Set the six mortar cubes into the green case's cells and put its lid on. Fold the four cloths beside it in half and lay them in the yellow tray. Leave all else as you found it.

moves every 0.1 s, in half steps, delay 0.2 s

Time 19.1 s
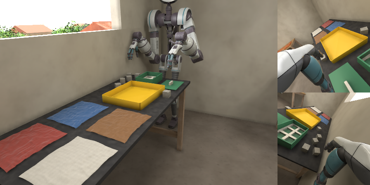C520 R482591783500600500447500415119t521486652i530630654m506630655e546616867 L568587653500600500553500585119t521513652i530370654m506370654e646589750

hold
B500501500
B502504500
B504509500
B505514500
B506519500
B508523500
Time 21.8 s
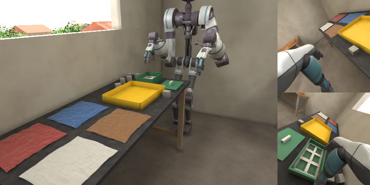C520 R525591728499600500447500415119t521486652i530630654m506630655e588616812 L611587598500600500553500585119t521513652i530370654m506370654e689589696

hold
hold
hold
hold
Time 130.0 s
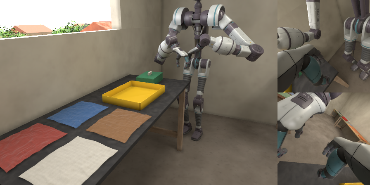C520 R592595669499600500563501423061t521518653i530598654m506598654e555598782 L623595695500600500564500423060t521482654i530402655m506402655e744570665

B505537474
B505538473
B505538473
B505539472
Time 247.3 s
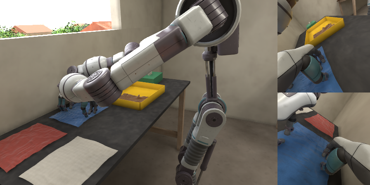C520 R372637553500600501449501414025t522539652i530589654m506581654e487548569 L413635529500600500449500414031t521469653i530405654m506431655e463557422

Rt500506500m500495500 Lm500506499
Rm500495500 Lt500494499i499503500m500502499
Rm500495500 L500502500t501484497i499509499m501503498
Rt500504500m500495500 Lt500499500i500500501m500497500
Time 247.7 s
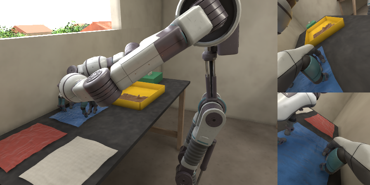C520 R372636553500600501449501414024t522541653i529593654m506576654e488549569 L413635529499600500449499414028t521469653i530405654m506437655e463557422

R500496500t500505500m500495500 L500496500t500501501i500501500m500497501
R500488502t500493500i500486500m500508500 L500488502t499506502i500509501m500484502
R504490509t500488500i500490500m500513500 L503490505t500505501i500507500m500480501
R513498515t500485500i500496500m500516500 L510498510t500508500i500501500m500484499
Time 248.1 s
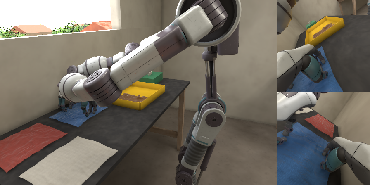C520 R372636553500600501449501414017t522544654i530593654m506571655e488549569 L413635529499600500449499414018t522462652i530409655m506438653e463557422

R514504511t500487500i500506500m500513500 Lt500510500i500493500m500484500
R507504505t500488500i500510500m500511500 L503502505t500511500i500490500m500485500
Rt500488500i500511500m500511500 Lt500511500i500490500m500485500
Rt500490500i500509500m500509500 Lm500491500
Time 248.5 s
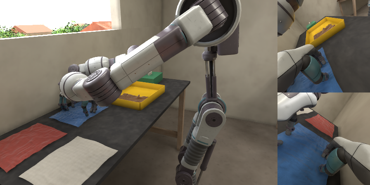C520 R374635555500600501449501414035t522531654i530586655m506586654e492555573 L415634530500600500449499414037t521471653i530412655m506416654e462557422

hold
L502502500
hold
hold
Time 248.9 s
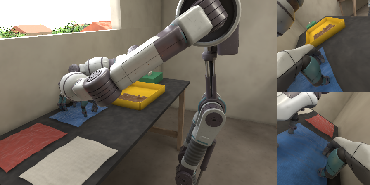C520 R374635555500600501449501414057t521519654i530597655m506597655e492555573 L414634530500600500449499414059t521481653i530402655m506402654e462557422

hold
hold
R500504498 L500504500
R502506498 L500504498
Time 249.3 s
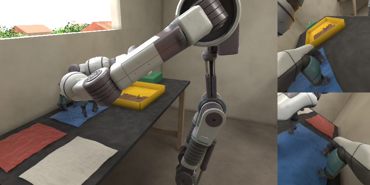C520 R374635555500600501449501414060t521518654i530598655m506598655e492554573 L415634530499600500449499414060t521482653i530402655m506402655e462557422

L500504498
hold
hold
hold
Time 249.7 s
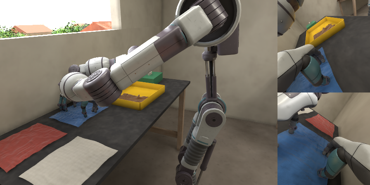C520 R374635555500600501449501414060t521518654i530598655m506598655e492555573 L415634530499600500449499414060t521482653i530402655m506402655e463557422

hold
R500504498 L502504500
hold
R500506500 L500506500
R500506502
R500506500 L500506500
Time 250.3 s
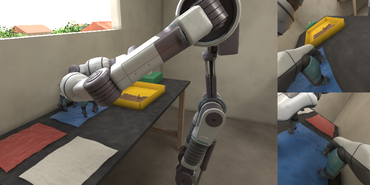C520 R374636555500600501449501414060t521518654i530598655m506598655e492555573 L415635530500600500449499414060t521482653i530402655m506402655e463557422

R500506500 L500506500
L500506500
Rt500500499 L500506500
Rm499500500
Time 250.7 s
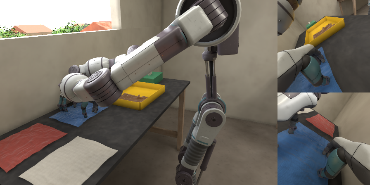C520 R374636555500600501449501414060t521517654i530598655m506598654e491554572 L415635530500600500449500414060t521482653i530402655m506402655e463558423

hold
R502506500i501501500
R500506500500500498500
Li501498500
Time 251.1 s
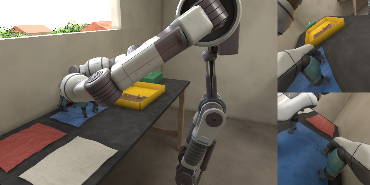C520 R374636555500600501449501414060t521517653i529597655m505598654e491554572 L415636530500600500450500414060t521483653i530403655m506402655e463558423

Ri501501500
Rt500501501i501502500
Rm500501501
hold
Ri500501500 L500506498500500498500t501499500
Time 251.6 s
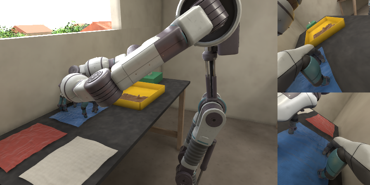C520 R374637555500600501449501414061t521517653i530598654m505598654e491553572 L415636530500600500450500414060t521483653i530402654m506402655e463558423

R500504502i499500500 L498504498502500498500i500498500
Ri499499500
Rm501501500
Li500501500
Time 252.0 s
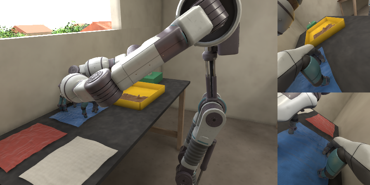C520 R374636555500600501449501414061t521518654i530599654m505598655e491553572 L415636530500600501450501414060t521482653i530401654m506402655e463558423

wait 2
Rt500503499i500498500m500499500 Lt500498500i500502500m500502500
Rt500505499i500495500m500495500 Lt500495500i500505500m500505500
R502506500t500505500 L500506500
Rt500504500i500495500m499495500 Li500505500m500505500
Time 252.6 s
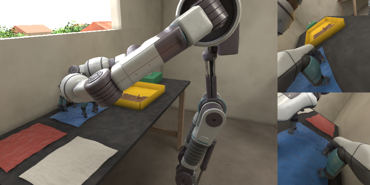C520 R374636555500600501449501414059t522519653i530598654m506598654e491553572 L415635530500600501450501414059t521482653i530402654m506403655e463558423

Rt500504500i500495500m499495500 Lt500495500i500505500m500505500
Rt500504500i500495500m500495500 Li500505500m500505500
Rt500504500i500495500m500495500 Lt500499500i500505500m500505500
R500508500t500505500i500495500m500495500 Li500505500m500505500
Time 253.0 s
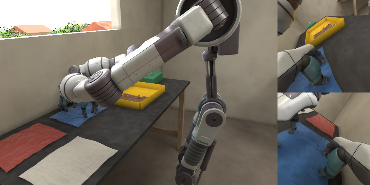C520 R374636555500600501449501414050t521522653i530594655m505591654e491553572 L414635530500600501450500414052t521481653i530408655m506409654e463558423

Ri500495500m500495500 Li500505500m500505500
Rt500501500i500494500m500495500 L500504500t500499500i500505500m500505500
R502508502i500497500m500495500 Li500505500m500505500
R502506502i500499500m500495500 L500506500i500506500m500505500
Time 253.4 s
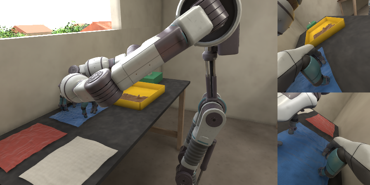C520 R374636555500600501449501414045t521523654i530591655m506586655e490553572 L415635530500600501450501414047t521482653i530413655m506416654e463558423

Rm500495500 Li500506500m500505500
Rm500495500 Li500507500m500505500
Rm500495500 Li500504499m500505500
Rm500494500 L498506498i500502499m500505500
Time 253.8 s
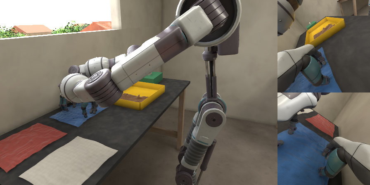C520 R374636555500600501449501414042t521523653i530591655m506580655e491553572 L415635530500600501450501414042t521482653i530417655m506422655e463558423

R500508502m500494500 Lm500505500
Rm500494500 L498504498m500505500
Rt500508499i500494499m500497498 Lm500505500
Rt501518497i500489498m500495497 Lm500505500
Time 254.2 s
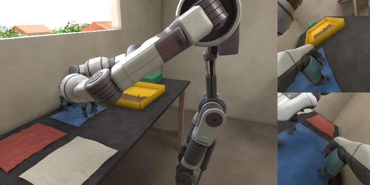C520 R374636554500600501449501414040t521523654i530590655m506576655e491553572 L415635530500600501450501414037t521480653i530419655m506427655e463558423

R503506505t502526494i500484496m501492496 L498506500m500505500
Rt502522495i500483496m501493498 Lm500505500
R500506500500500500500t501515496i500489497m500493498 Lm500506500
R498504500i500494499m500495499 L498506498t500494500m500501499
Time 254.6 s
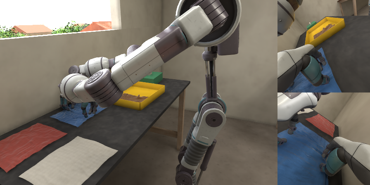C520 R374637555500600501449501414010t523543650i530577652m506569652e491553572 L415636530500600501450501414033t521480653i530419655m506434655e463558423

Rt500505499i500495499m500494499 Lt501484499i500506499m500503498
R500506500t500506499i500495499m500494499 Lt501476496i500512497m500506497
R500508500t500507498i500494499m500493499 Lt502472494i499516495m500508496
Rt500508497i500495499m500493498 Lt502479494i499513496m501508497
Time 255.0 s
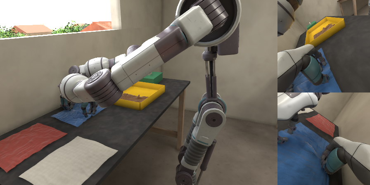C520 R374637555500600501449501414000t524550648i530569651m506565652e491553572 L414636530500600501450501414023t522473653i530422654m506437654e463558423

Rt500509497i500494499m501493498 Lt501488497i500509498m501506498
Rt500510497m501493498 L500504500t500491498i500506499
R502508502i499494498m501493498 L500506500t500490497i500507498
Rt500512496i499493498m500492497 L500508500t500488497i500508498
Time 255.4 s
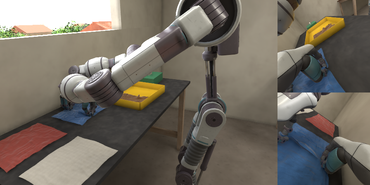C520 R374637554500600501449501414000t524550649i530567651m506563653e490553572 L415636530500600501450501414000t523455650i529434651m506442652e463558423

Lt500488496
R502508502i500493498m501492497 Lt500487496i500509497
Rt500513496i500492497m501492497 L500506500t500486496
Li499509497
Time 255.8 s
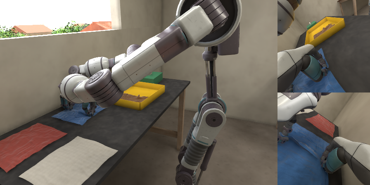C520 R374637554500600501450501414000t524551650i529566652m505561653e490553572 L415636530500600501450501414000t524455650i530435652m507442653e463558423

Rm501491496
Rt500513495i500491497 Lt500486495i499510496
Rm501492496 L498506500t500485495
hold
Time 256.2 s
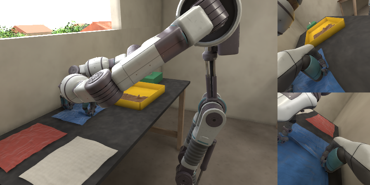C520 R374636554500600501449501414000t524552650i529566652m506561654e491553572 L415636530500600501450501414000t523455651i529436653m507442653e463559423

Rt499514495
hold
R502508502 L498504500
R502498502 L498494500
R502482502i500490496 L498478500
R502458502 L498454500
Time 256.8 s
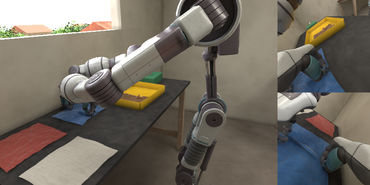C520 R374636554500600501449501414000t525552651i530566653m506560654e491553572 L415636530500600501450501414000t523455651i529436653m507442653e463559423

R502436502i499490496 L500436500
R506434499t500513495 L504432501
R508436500 L506436499e489472486
R506450499 L506448499
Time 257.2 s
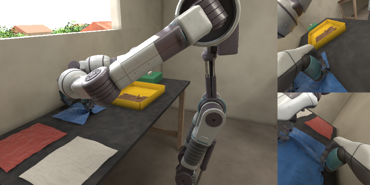C520 R374626555500600501449501414000t523553650i530566653m506555652e494557576 L414625530500600501450501414000t523455651i529435653m507442653e462555420

R502474500t501513495m500502499 L502472500
Ri500489496
hold
Rt500509496i500491496m500501500
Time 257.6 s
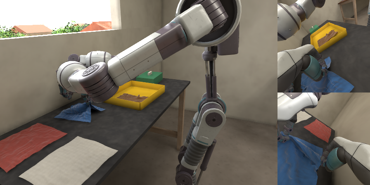C520 R375617555500600501449501414000t523553650i529567653m506557651e496558580 L415616530500600501450501414000t523455651i529435653m507442653e460551417

Rt499501499i500496499m500503502
Rt498494501i500501500m500505502
R500500500t498492501i500503501m500505502 L500500500
hold
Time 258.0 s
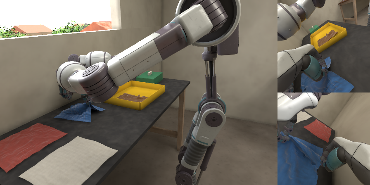C520 R375617555500600501449501414000t523552650i530567653m506559652e496558580 L415616530500600501450501414000t523455651i529435653m507442653e460551418

R500498500t499495502i500504501m500509501
R500500500m500508501 L500500500
R500498498t500496502i500504501m500509501 L500498500
R501498496500498502500 L500500500500500502500
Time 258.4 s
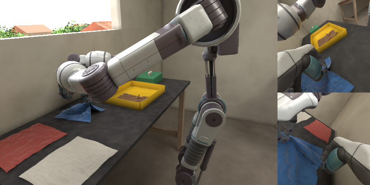C520 R375616555500600501449501414004t521544652i530571654m506567654e496558580 L415616530500600501450501414000t523455651i529435653m507442653e460551418

R503504496i500503500m500504500 L500506500
R503506496500498500500t500497500i500503500m500504500 L500508500
R501504494t500499500i500501500m500502500 L500506500
R501504494500498500500t500496500i500504500m500504500 L500506500
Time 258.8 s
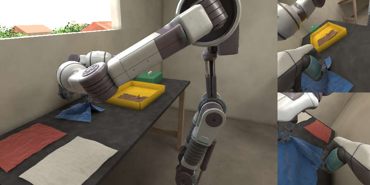C520 R375616554499600501450500413012t521542653i530574655m506574654e496559580 L415616530499600501450500414000t523455651i529435653m507442653e460551418

R503508495t500499500i500501500m500501500 L500508500
R503506495500498498500t500496500i500504500m500504500 L500508500
R501504496t500499500i500501500m500501500 L500506500
R501504496500498500500t500496500i500504500m500504500 L500506500
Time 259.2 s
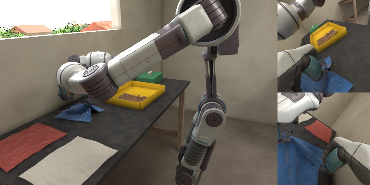C520 R375617553499600501451500413019t521539653i530577655m506577654e496559580 L415617530500600501450500414000t523455651i529435653m507442653e460551418

R503506496t501499500i500501500m500501500 L502506500
R503506495500498500500t501496500i500504500m500504500 L502508500
R501504496t500499500i500501500m500501500 L500506500
R501504494500498500500t500496500i500504500m500504500 L500506500
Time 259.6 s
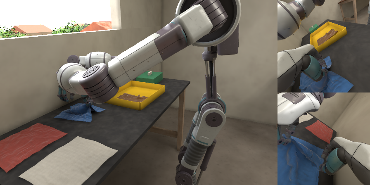C520 R376618552500600501452501412024t521536653i530580655m506580654e496559579 L415618530500600501450501414000t523455651i529435653m507442653e461552418

R503504495t500499500i500501500m500501500 L500506500
R503504495500498500500t500495500i500504500m500504500 L500506500
R503504496t500499500i500501500m500501500 L500506500
R501504496500498500500t500496500i500504500m500504500 L500506500
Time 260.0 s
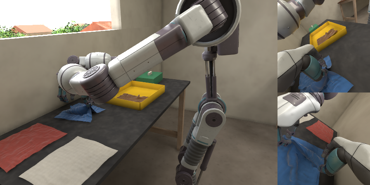C520 R376619551500600501453501412030t521533653i530583655m506584654e496559578 L415620530500600501450501414000t523455651i529435653m507442653e461552418

R501506496t500499500i500501500m500501500 L500506500
R501504494500498500500t500496500i500504500m500504500 L500506500
R501504494t500499500i500501500m500501500 L500506500
R503504495500498500500t500496500i500504500m500504500 L500506500
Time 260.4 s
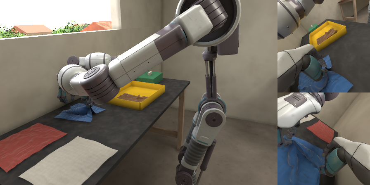C520 R376619550500600501454501411037t521530653i530586655m506587654e496559578 L415621530500600501450501414000t523455651i529435653m507442653e461553419

R503506495t500499500i500501500m500501500 L500506500
R501508496500498500500t500495500i500504500m500504500 L500506498
R501516496t500499500i500501500m500501500 L500506498
R500530498t500496500i500504500m500504500 L500506500
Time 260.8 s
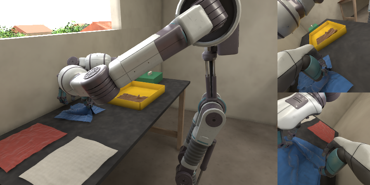C520 R377621549500600501456501410042t521527653i530590655m506590654e496560577 L415622530500600501450501414000t523455651i529435653m507442653e461553419

R500546498t501499500i500501500m500501500 L500506500
R500546500t501495500i500504500m500504500 L500506500
R498538500t500499500i500501500m500501500
R500528500t500496500i500504500m500504500 L500502500
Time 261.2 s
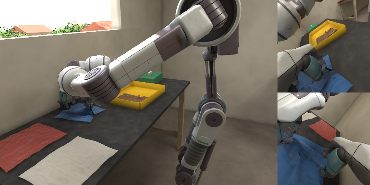C520 R377628549500600501456501410049t521524653i530593655m506593655e495559575 L415623530500600501450500414000t523455651i529435653m507442653e462554419

R500518498t500494500i500506500m500506500
R500510500t500490500i500509500m500509500
Rt500489500i500510500m500510500
Rt500491500i500508500m500508500
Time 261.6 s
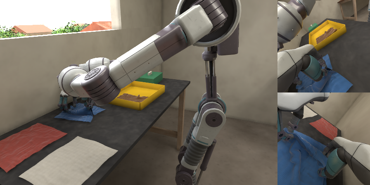C520 R377633549500600501456501410057t521520653i530597655m506597655e494559573 L415624530500600501450500414000t523455651i529435653m507442653e462554419

Rm500505500 L500502500
hold
hold
R500498502
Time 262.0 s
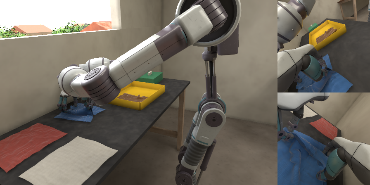C520 R377633549500600501456501410078t521509653i530607655m506607655e494559573 L415624530500600501450500414000t523455651i529435653m507442653e462554419

hold
L500500502
hold
hold
hold
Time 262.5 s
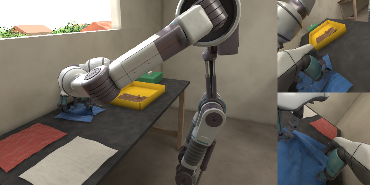C520 R377633549500600501456501410079t521508653i530608655m506608655e494558573 L415624530500600501450500414000t523455651i529435653m507442653e462554419

hold
R500504500
R500506500
R500506500
R500504500
R500506500
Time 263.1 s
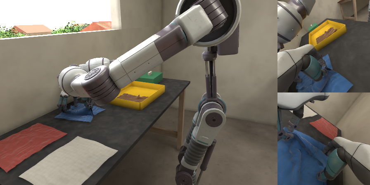C520 R377634549500600501456501410079t521508653i530608655m506608655e494558573 L415624530499600501450500414000t523455651i529435653m507442653e462554420

R500506500
R500506500
R500504500
R500504500
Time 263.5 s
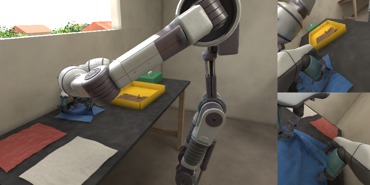C520 R377635549500600501456501410079t521508653i530608655m506608655e493558572 L415624530499600501450500414000t523455651i529435653m507442653e462554420

R500504500
hold
hold
Rt500499500i500501500m500501500
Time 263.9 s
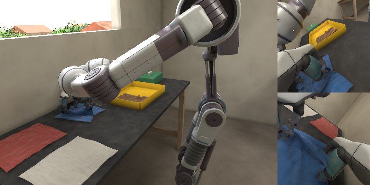C520 R377636549500600501456501410079t521508653i530608655m506608655e493558572 L415624530500600501450500414000t523455651i529435653m507442653e462554420

R502502502t500495500i500505500m500504500
R502504502t500492500i500508500m500508500
R500506500t500490500i499510500m500510500
Rt500489500i499511500m500511500
R500504500t500489500i500510500m500514500
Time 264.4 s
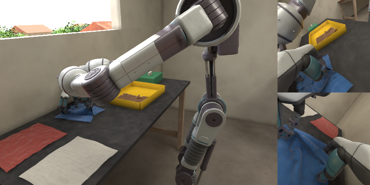C520 R377636549500600501456501410091t521502654i530614655m506613655e493558572 L415624530500600501450500414000t523455651i529435653m507442653e462554420

R500506500t500490498i500510498m500517499
Rt500493498m500517499
Rm500515499
Rm500511499
